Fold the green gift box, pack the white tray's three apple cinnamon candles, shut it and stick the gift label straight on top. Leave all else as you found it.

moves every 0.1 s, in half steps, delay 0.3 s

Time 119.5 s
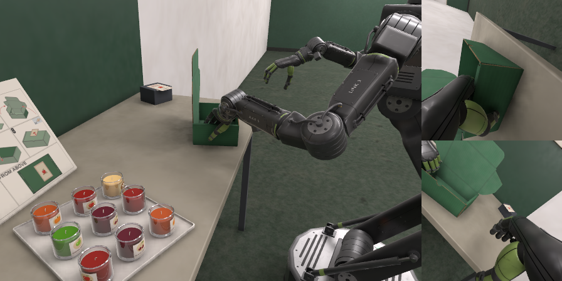C525 R574581587468595503405468503075t515502625i521592625m504592625r488592622l473591609e684562608 L501610499446583515474500403003t516462621i521442623m503446628r488447620l473448609e566569412

Lt500475488i499513494m502520489l500501500
hold
hold
R502498501
Lt499475488m500519490l500501500
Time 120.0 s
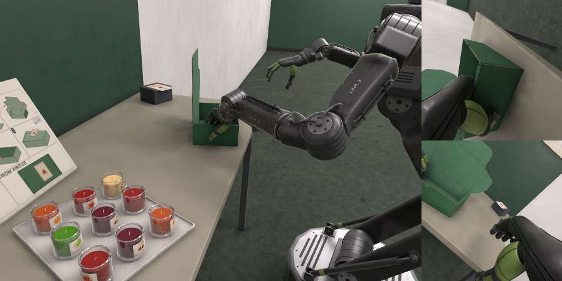C525 R575581589466594503406466507075t515502625i521592625m504592625r488592622l473591609e685562608 L501610499446583515474500403003t516462621i520442623m504446628r488447620l473448609e566569412

R502498501
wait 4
R502500501 L502504501 B500500501
R503500503 L501504502 B500500502
R505498504500502500500 L502504507499502498500t498475488l500501499 B500500503
R505498504 L502504509 B500500504
R507498504500502500500 L501504511500502500500 B500500505
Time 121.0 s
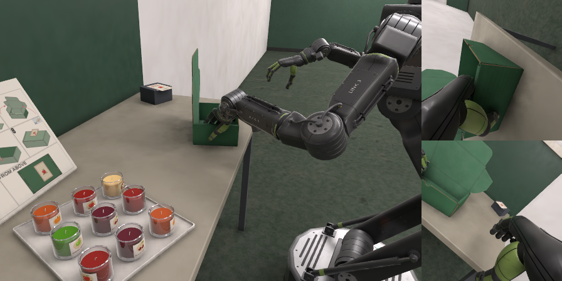C525 R576581589466594503406466507075t515502625i521592625m504592625r488592622l473591609e686562608 L501610499446583515474500403003t516462621i520442623m505446629r488447620l473448609e566569412

R509498505500502500500 L502504513 B500500506
R510498507500502500500 L502504513501502498500 B500500507
R510498509500504500500 L502504515501502498500 B500500507
R512500510500504500500 L503504518500504500500t497475488l501501500 B499500508
R514500508500504500500 L502504520500504500500 B499501509
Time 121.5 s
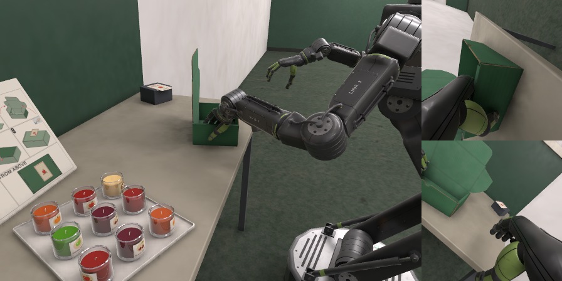C525 R576581589466594503406466507075t515502625i521592625m504592625r488592622l473591609e686561609 L501610499445583514474500403003t516462622i520442623m505446629r488447620l472449609e567570413

R514498508500504500500 L504504522501504498500 B500501510
R514496510500504500500 L504504522501504498500 B500500511
R515498511500504500500 L501504523499504498500 B500500511
R517500512500504500500 L503504526498504499500 B499500512
R517500513500506500500 L503504526500506500500 B499500512
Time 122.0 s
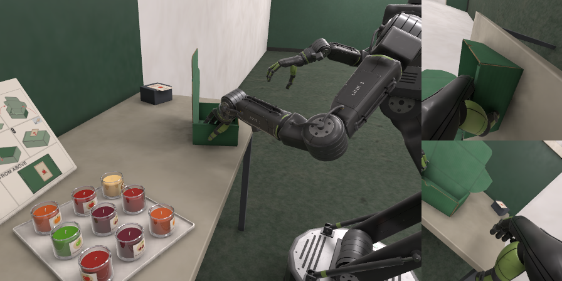C525 R576581589466594503406466508075t515502625i521592625m504592625r488592622l473591609e686559610 L501610499446583515474500403003t515462622i520442623m505446629r488447620l473449609e568571414

R517498513500506500500 L504504528501506498500 B499500513
R519498514500506500500 L504504528501506498500 B500501513
R519498514502504501500 L504504528 B500501514
R519498514502506501500 L504504528500504500500t496475488m500519489 B500500514
R521498515500506500500 L503504530500506500500 B499500514
